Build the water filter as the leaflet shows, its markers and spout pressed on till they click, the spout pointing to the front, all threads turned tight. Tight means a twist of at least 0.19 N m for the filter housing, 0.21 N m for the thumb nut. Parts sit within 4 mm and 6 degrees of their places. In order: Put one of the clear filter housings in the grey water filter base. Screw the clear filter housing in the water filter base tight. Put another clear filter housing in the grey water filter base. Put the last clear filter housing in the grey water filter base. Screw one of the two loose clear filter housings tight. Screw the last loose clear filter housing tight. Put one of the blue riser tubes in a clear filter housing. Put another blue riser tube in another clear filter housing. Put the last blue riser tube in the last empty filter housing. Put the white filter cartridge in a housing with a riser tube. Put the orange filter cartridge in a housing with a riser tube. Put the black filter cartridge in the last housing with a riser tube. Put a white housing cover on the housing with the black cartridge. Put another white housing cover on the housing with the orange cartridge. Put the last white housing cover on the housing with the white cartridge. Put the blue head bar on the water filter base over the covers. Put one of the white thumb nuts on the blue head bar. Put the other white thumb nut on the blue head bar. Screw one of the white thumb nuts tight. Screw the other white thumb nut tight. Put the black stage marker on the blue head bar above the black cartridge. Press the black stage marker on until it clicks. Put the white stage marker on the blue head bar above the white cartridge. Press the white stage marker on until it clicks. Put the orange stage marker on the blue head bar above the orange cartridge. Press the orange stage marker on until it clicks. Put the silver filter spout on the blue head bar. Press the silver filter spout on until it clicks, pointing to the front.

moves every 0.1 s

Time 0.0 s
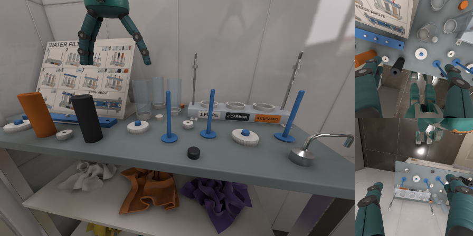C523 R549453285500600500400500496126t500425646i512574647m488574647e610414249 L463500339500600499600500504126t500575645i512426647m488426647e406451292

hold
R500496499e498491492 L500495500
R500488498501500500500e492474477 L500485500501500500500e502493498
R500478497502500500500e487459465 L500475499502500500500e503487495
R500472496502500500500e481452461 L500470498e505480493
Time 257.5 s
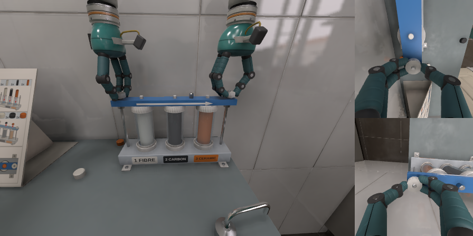C523 R535520338501600498402501482021t500480645i512517645m488518646e589469287 L462521335500600500492500400020t500520644i512481645m488483645e411469281

hold
Rt500528486i500480491m500476489 Lt500472486i500522491m500520492
Rt500510497i500493498m500491498 Lt500490497i500508498m500507498
Rt500499500i500501500m500501500 Lt500501500i500499500m500499500
Rt500498500i500502500m500502500 Lt500502500i500498500m500498500
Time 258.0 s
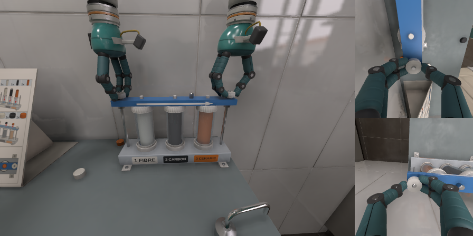C523 R535520338501600498402501482024t500478645i512518646m488520646e589469287 L462521335500600500491500400024t500522645i512480646m488482646e411468281

Rt500497500i500503500m500503500 L501499501t500502500i500497500m500497500
Rt500497500i500504500m500503500 Lt500503500i500496500m500496500
Rt500495500i500507500m500506500
Rt500496500i500507500 Lt500502499
Li500498500m500497500
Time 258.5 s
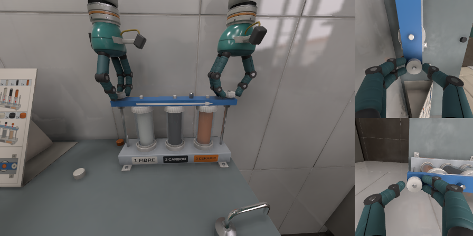C523 R535520338502600498401501483036t500473645i512526646m488526646e589469287 L462520335500600500490500400032t500526644i512476646m488477646e411468281

Ri500502500 Lt500501500i500498500m500497500
R500498500 L499499500t500501501i500498501m500497501
R500489500 L499492499500498500500t500502501i500498501m500497501
R498480498500499500500t500499500i500501500m500501500 L497485499500495499500
R491478492500493500500 L492482497500486499500
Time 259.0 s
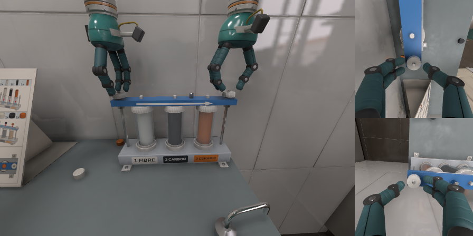C523 R534514337502600498402501482038t500472645i512527646m488527646e588467287 L461516335500600500496500400037t500528645i512474647m488474647e411467281

R482482484500486500500 L486484494500476500500
R470491473500477500500 L481486492500468500500
R461501464500470500500 L477489491499463500500
R457513460499468500500 L473495489499460500500
R458523461499469500500 L470501488500460500500
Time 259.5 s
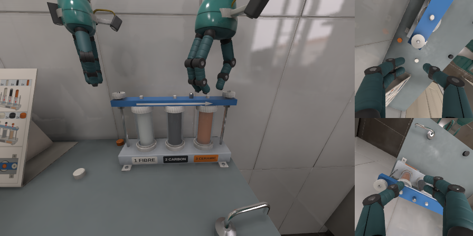C523 R516514320502600499422501438039t500471645i512528646m488528646e583466289 L449511330500600500557500418037t500528645i512473647m488473647e402463276

R460532463499472500500 L470503489500461500500
R462536465500474501500 L473501490499465499500
R463539465500475501500 L479500492499473499500
R465540466500476500500 L486500495500482500500
R464539466500476500500 L494500497500491501500
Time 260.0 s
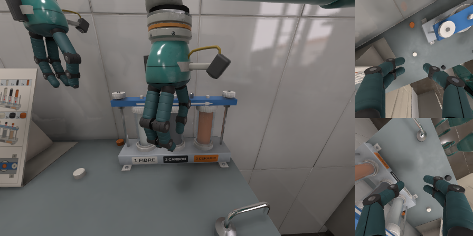C523 R496535301502600500460501408039t500471645i512528646m488528646e571477292 L438511326501600500590499456037t500528645i512473647m488473647e391463269

R463538466500476501500
R463536466499475501500 L500500500500500500500
R462535464499473501500
R461532464500473500500
R463528466500475500500
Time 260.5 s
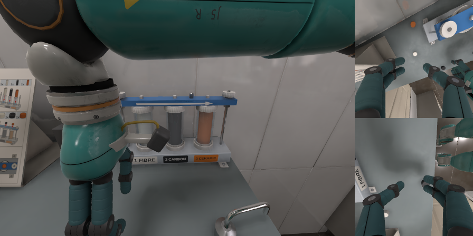C523 R475553282502600499508499400040t500471645i512528646m488528646e551488290 L438511326501600499590499457037t500528645i512473647m488473647e391463268

R472521474500480501500
R482514483500487501500
R491507492500493501500
hold
R500500500
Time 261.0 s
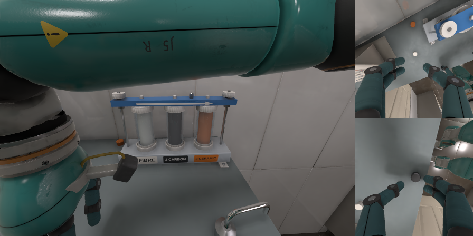C523 R468558275501600500526499403040t500471645i512528646m488528646e542492288 L438511326501600499590499457037t500528645i512473647m488473647e391463268

hold
R500501500
R501508499
R502516498
R502520498
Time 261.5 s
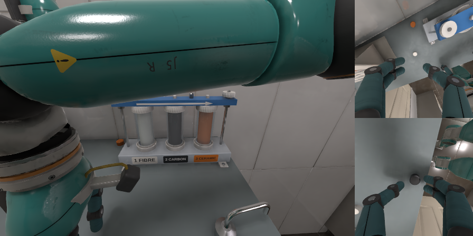C523 R469563275501600499525499403040t500471645i512528646m488528646e542494287 L438511326501600499590499457037t500528645i512473647m488473647e391463268

R501519499501500500500
R500512499
L500500500
hold
Rt500504500i500497500m500496500
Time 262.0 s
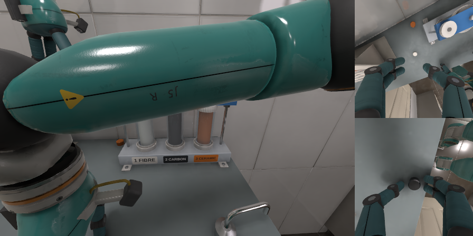C523 R469567274501600500525500403039t500471645i512528646m488528646e542497287 L438511326501600499590499457037t500528645i512473647m488473647e391463268

Rt500511500i500489500m500488500
Rt500511500
Rt500510500i500489500m500489500
Rt500502499i500499500m500498499
Rt500505498i500498499m500497498
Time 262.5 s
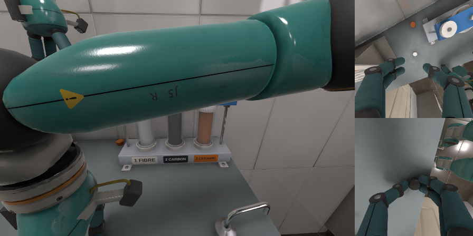C523 R469567274501600500525500403020t500481645i512518646m488518647e542497287 L438511326501600499590499457037t500528645i512473647m488473647e391463268

Rt500509496i500496498m500494497
Rt500510497i500494498m500493498
Ri500494498m500492498
hold
Ri500493498
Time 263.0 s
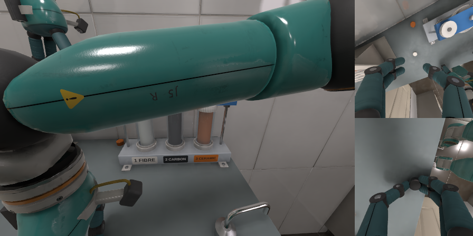C523 R469567274501600500525500403017t500483645i512518646m488518646e542497287 L438511326501600499590499457037t500528645i512473647m488473647e391463268

hold
hold
hold
hold
R500501500
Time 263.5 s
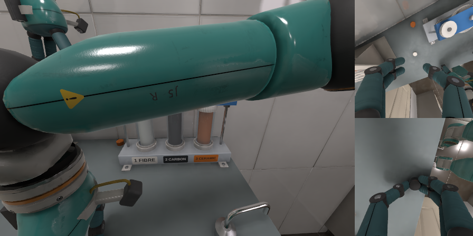C523 R469567274501600500525500403017t500483645i512517646m488517646e542497287 L438511326501600499590499457037t500528645i512473647m488473647e391463268

hold
hold
hold
R503492507
R507481515
